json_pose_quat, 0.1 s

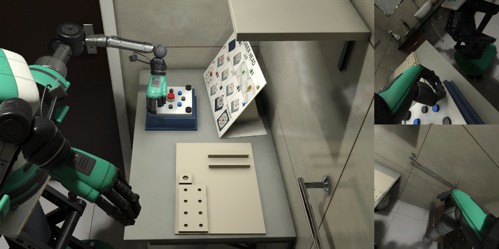R 439 -271 547, 0 0 -100, 100 0 0, 96, tips 15 -12 123, 21 106 124, 4 106 125, -13 107 122, -28 104 102. L 312 493 91, -1 0 -100, -7 100 1, 13, tips 25 -32 124, 24 -61 125, 5 -59 125, -10 -41 57, -22 -41 51. Base. Camera 665 -671 1154, -13 71 -69, 98 19 1
{"right": {"position": [0.439, -0.271, 0.547], "rotation": [0.001, -0.706, -0.708, 0.000], "gripper": 0.096, "thumb": [0.015, -0.012, 0.123], "index": [0.021, 0.106, 0.124], "middle": [0.004, 0.106, 0.125], "ring": [-0.013, 0.107, 0.122], "little": [-0.028, 0.104, 0.102]}, "left": {"position": [0.312, 0.493, 0.091], "rotation": [0.004, 0.037, -0.999, -0.002], "gripper": 0.013, "thumb": [0.025, -0.032, 0.124], "index": [0.024, -0.061, 0.125], "middle": [0.005, -0.059, 0.125], "ring": [-0.010, -0.041, 0.057], "little": [-0.022, -0.041, 0.051]}, "base": [0.000, 0.000, 0.000]}

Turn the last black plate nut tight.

{"left": {"position": [0.310, 0.492, 0.093], "rotation": [0.007, 0.035, -0.999, -0.004], "gripper": 0.000, "thumb": [0.020, -0.038, 0.123], "index": [0.024, -0.058, 0.124], "middle": [0.005, -0.057, 0.124], "ring": [-0.009, -0.041, 0.057], "little": [-0.021, -0.042, 0.051]}}
